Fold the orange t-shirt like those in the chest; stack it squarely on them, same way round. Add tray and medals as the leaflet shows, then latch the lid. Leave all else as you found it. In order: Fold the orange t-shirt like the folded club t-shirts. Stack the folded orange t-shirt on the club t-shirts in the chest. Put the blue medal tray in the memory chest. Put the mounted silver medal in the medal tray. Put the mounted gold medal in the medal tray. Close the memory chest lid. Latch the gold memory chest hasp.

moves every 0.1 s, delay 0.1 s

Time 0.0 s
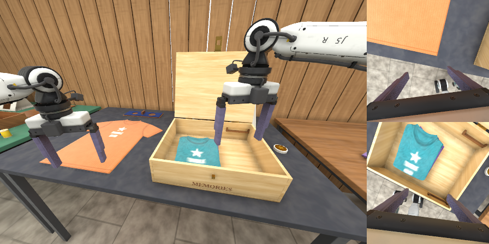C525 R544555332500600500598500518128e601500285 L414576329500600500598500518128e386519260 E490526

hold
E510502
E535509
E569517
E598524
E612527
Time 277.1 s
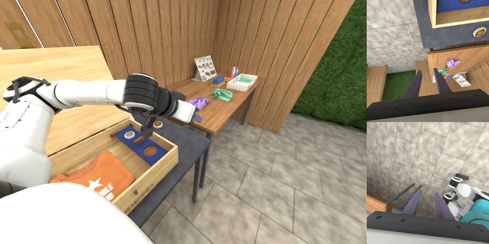C535 R585567258496597525454520413046e622524178 L512565352548562562420500560039e406532324 E535535

B498500514
B499500523
R500501502 B500500532
L499500500 B501500540
B501500548
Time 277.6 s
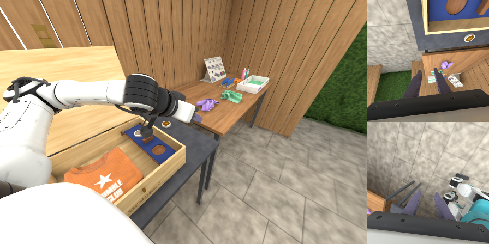C535 R585567259496597525454521413046e622525177 L512564352548562563420500560039e409532326 E535535

B501500555
L499500500 B500500562
B500500567
R499499500 L499500500 B500500572
B500500575
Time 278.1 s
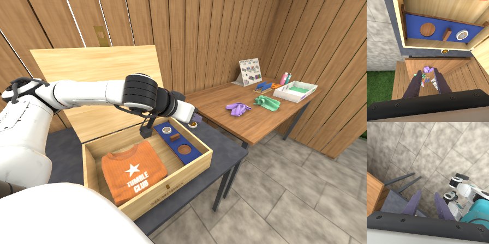C535 R585567259496597525454521413046e621525176 L512564352548562563420500560039e410533327 E535535

R500500501 B500500578
B500500579
B500500580
B500500580
L500500500500499500500 B500500578
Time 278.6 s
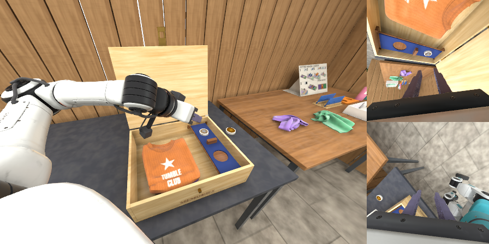C535 R584567259496597525454520413046e621524175 L512564352548562563420500560039e410533327 E535535

B500500575
B500500571
B500500567
B500500561
B500500555
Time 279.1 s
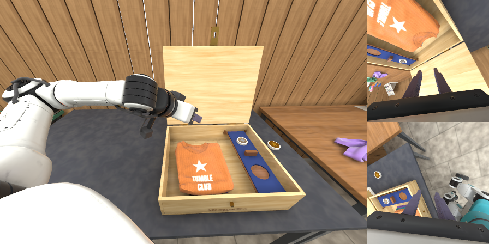C535 R585567259496597525454520413046e622524176 L512564352547561563420501560039e409533327 E535535

B500500548
R500500499 L501500500 B500500540
B500500531
B500500523
B500500514
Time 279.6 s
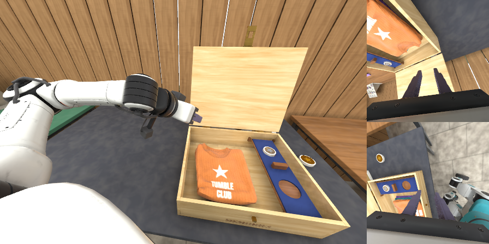C535 R584567259496597525454521413046e622524178 L512564352547561563420501560039e408533326 E535535

R501500499 L501500500
hold
hold
L500500500500501500500
hold
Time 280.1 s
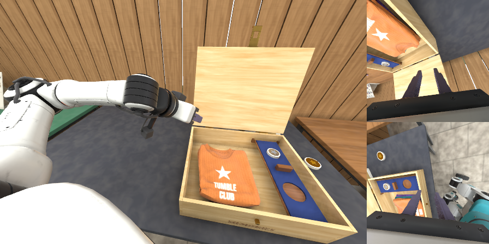C535 R585567258496597525454521413046e622525179 L512564352547562563420500560039e407532325 E535535

hold
hold
E489501
E464503
E432506
E405508
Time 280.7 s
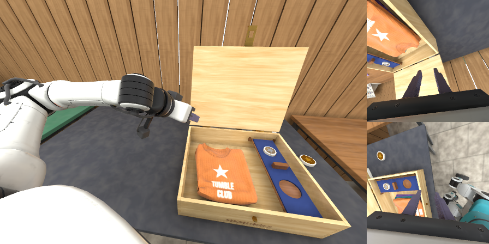C535 R583567262495597525459521411046e625525185 L506564352545561565418500557039e402533320 E532535

E393509
E401508
E428506
hold
hold
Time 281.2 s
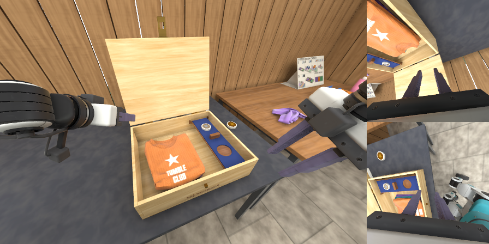C537 R557566298483597519507521402046e631524251 L446563340508561578400500510039e371532262 E503538

hold
hold
hold
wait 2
R502500502500504501500
R504500504500508502504
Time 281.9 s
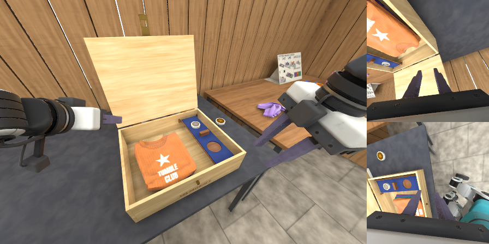C538 R553566302482597518512521403046e629524258 L440563337503561579400500504039e369532254 E500538

R506501507501512503500
R507501510501516504508
R508501512501518505500
R508501514501518505500
R507502515501518504500
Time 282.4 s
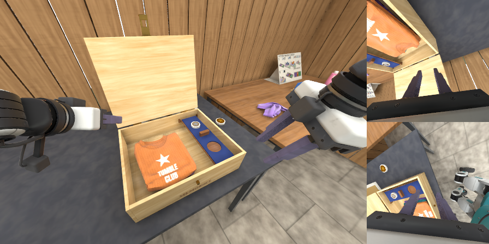C538 R556566306481595524486522403054e631525255 L440563337503561579400500504039e369532254 E500538

R506502516501518504505
R505503517501517505500
R505503518501517505503
R506503519501518504500
R505503520501518504500
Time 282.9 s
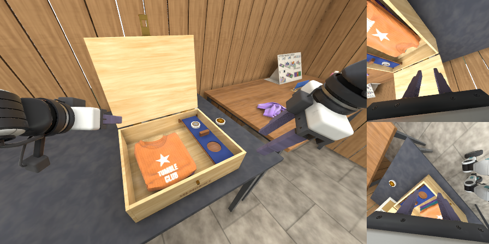C538 R559568315482593532453520414062e632527255 L440563337503561579400500504039e369532254 E500538

R504504522501517504500
R504505522502517504505e496496506
R504505523502518505500
R503504524502518505500
R503506524501517504500
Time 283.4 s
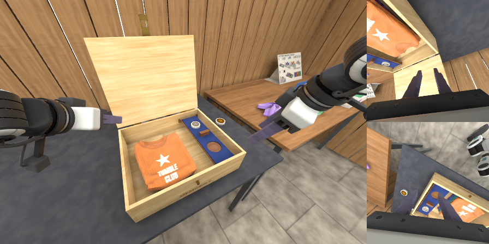C538 R562570327486591539426516435067e630526258 L440563337503561579400500504039e369532254 E500538

R503506525501517504504
R503505526501518505500
R503506526501518505500
R503507527502518504500
R503507527502517504503
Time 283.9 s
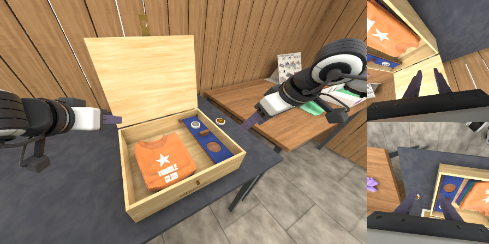C538 R564573341492590543407509464071e626527265 L440563337503561579400500504039e369532254 E500538

R502508527501517504500
R502508528501517505500
R502509530502516504500
R503510532503513504503e487500515
R502516537505506502500
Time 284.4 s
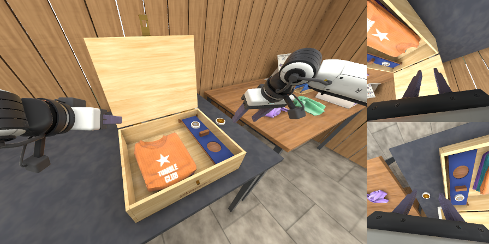C538 R565578357500589546400502496074e619528275 L440563337503561579400500504039e369532254 E500538

R501522541507499501500
R500528541508496500500
R499529540507495500500
R497530539507495500500
R497531539507496500503
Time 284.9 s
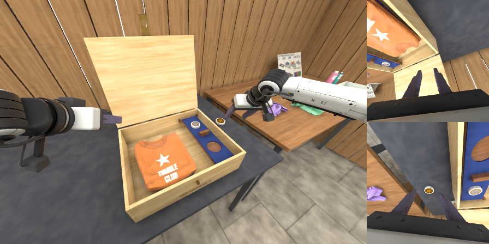C538 R565590378498584555400499498077e613533282 L440563337503561579400500504039e369532254 E500538

R497532538506496500500
R497531537506496500500
R497525530505497500500
R498517521504498500500
R499508511
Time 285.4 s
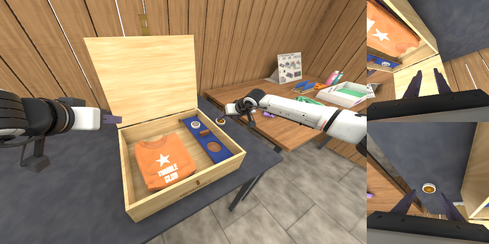C538 R564607398494578562400500492080e602544290 L440563337503562579400500504039e369532254 E500538

R500502504
hold
hold
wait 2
R500503503
R499506506
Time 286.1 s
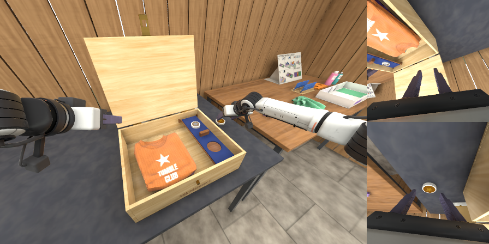C538 R564609401494577564400500491080e600546291 L440563337503561579400500504039e369532254 E500538

R497509508
R497511511
R497513512
R497514512
R498513512
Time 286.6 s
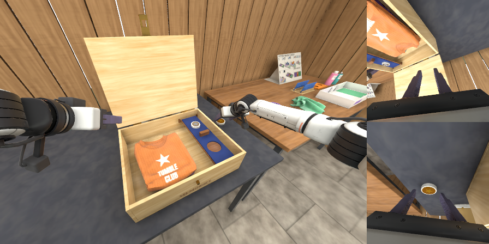C538 R562614406494577564400500490080e594549294 L440563337503562579400500504039e369532254 E500538

R498513511
R498510509
R498507507
hold
R500501501
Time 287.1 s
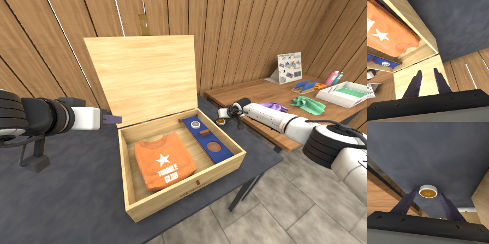C538 R561620411494577564400500491080e585553297 L440563337503561579400500504039e369532254 E500538

hold
hold
R500500500500500500495
hold
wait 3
R500500500500500500495
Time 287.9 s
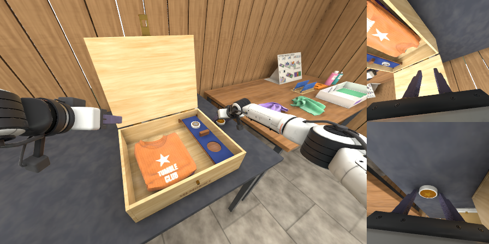C538 R561621412494577564400500491075e584553297 L440563337503561579400500504039e369532254 E500538

hold
R500500500500500500495
hold
R500500500500500500495
hold
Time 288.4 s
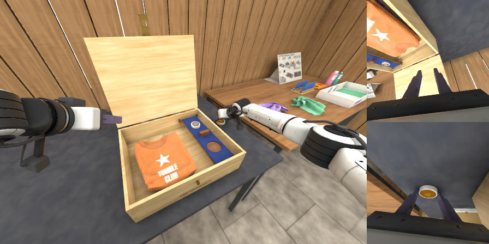C538 R561621412494577564400500491065e584553297 L440563337503561579400500504039e369532254 E500538

R500500500500500500495
hold
R500500500500500500495
R500500500500500500504
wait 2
R500492499
R500482498
R501471495
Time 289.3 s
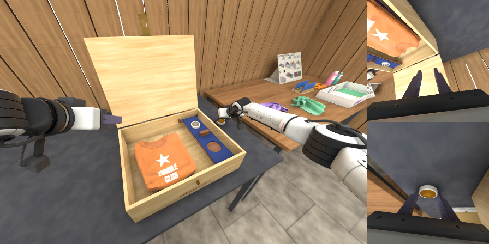C538 R561618411494577564400500491059e585553297 L440563337503562579400500504039e369532254 E500538

R501465491e520477495
R500463487
R498464483
R497466480
R496468478
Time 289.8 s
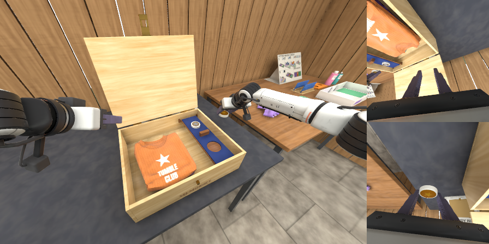C538 R561599405494576564400500491059e596542294 L440563337503561579400500504039e369532254 E500538

R494472474
R493477470
R490483467500502500500
R488487465500504500500
R486490465499505500500
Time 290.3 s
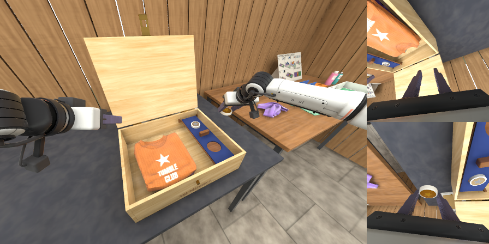C538 R557587388495576565400500493059e607534287 L440563337503561579400500504039e369532254 E500538

R486493465499505500500
R484495465499505500500e504493496
R484496465499505500500e501492498
R483498465499505500500e499493500
R482499465500505500500
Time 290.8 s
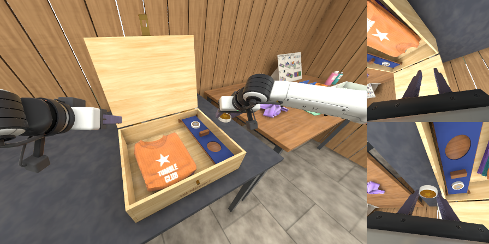C538 R549583369501576565400500502059e610530284 L440563337503562579400500504039e369532254 E500538

R481502465500505500500
R481504466499505500500
R481507467499505500500
R481511468499505500500
R486520474499504500500e486504510
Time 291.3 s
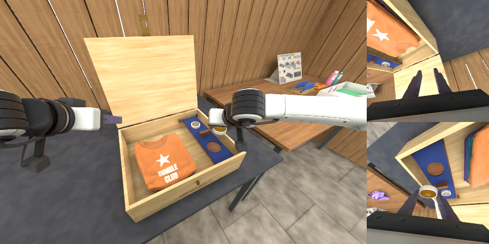C538 R539585350507576564401500512059e607529287 L440564337503562579400500504039e369532254 E500538

R491527481500504500500
R496526489
R498521495
R500512499
hold
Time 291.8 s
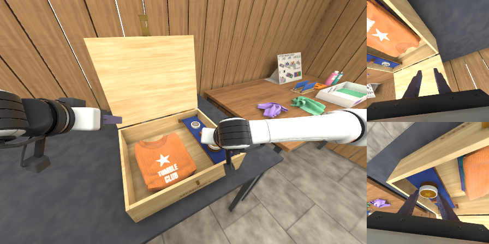C538 R535598343510576564401500517059e602534291 L440564337503562579400500504039e369532254 E500538

hold
hold
R500501500
R500502500
R500504500
R499505500
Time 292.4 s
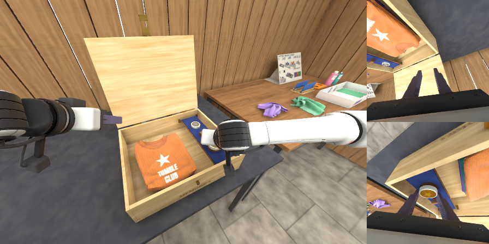C538 R535598343510576564401500516059e602535291 L440564337503561579400500504039e369532254 E500538

R499506500
R500505500
R500504500
R500503500
hold
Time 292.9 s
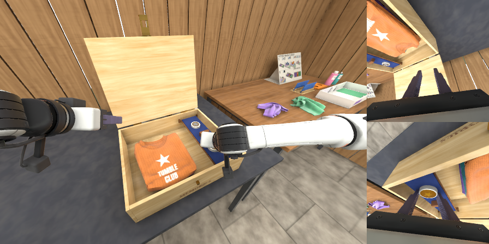C538 R535601343510576564401500516059e601537291 L440564337503561579400500504039e369532254 E500538

hold
R500501500
R500501500500500500510
R500501500500500500506
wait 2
R500502500499500500503
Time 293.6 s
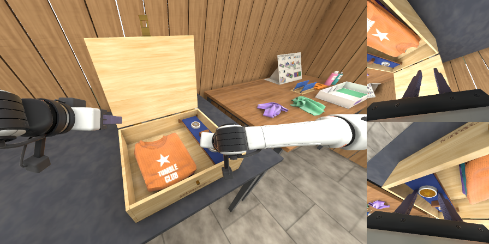C538 R535602343511576564401500517065e601537291 L440564337503561579400500504039e369532254 E500538

hold
R500501500
hold
hold
hold
R500496499 L494497501502503500500
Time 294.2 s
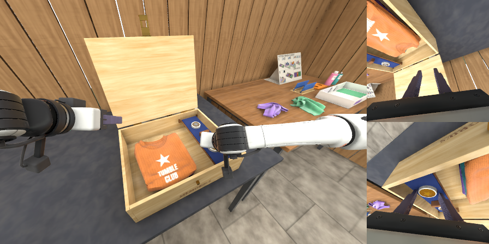C538 R535601343511577563401500517071e601537291 L440564337503561579400500504039e369532254 E500538

R499489497 L488493502504507500500
R497481494 L481489504506512499500
R498477491e500485499 L476485506508515498500
R500476488499498500500 L474483508509514496500
R503476486497496500495 L475481510510512494500
